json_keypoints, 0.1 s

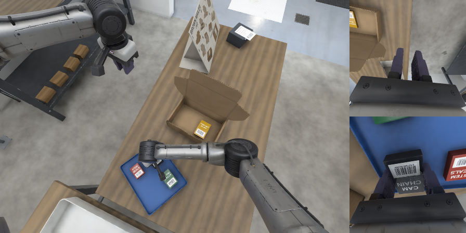R 313 110 833, 0 0 -100, -69 72 0, 54. L 560 188 1194, 0 3 -100, 47 88 3, 20. Base. Head 3 68. Camera 217 3 1617, 38 2 -93, 6 -100 0
{"right": {"points": [313.2, 110.0, 953.5, 339.3, 83.4, 833.5, 287.6, 137.0, 833.5]}, "left": {"points": [560.1, 183.6, 1313.5, 569.4, 205.1, 1194.1, 550.5, 170.0, 1193.0]}, "base": [0.0, 0.0, 0.000], "head": [0.058, 1.183]}

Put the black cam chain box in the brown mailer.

{"right": {"points": [323.0, 102.8, 994.6, 344.4, 78.3, 874.6, 302.1, 127.6, 874.6]}, "left": {"points": [560.5, 183.5, 1313.7, 569.9, 205.0, 1194.4, 551.0, 169.9, 1193.2]}, "base": [0.1, 0.0, 0.000]}
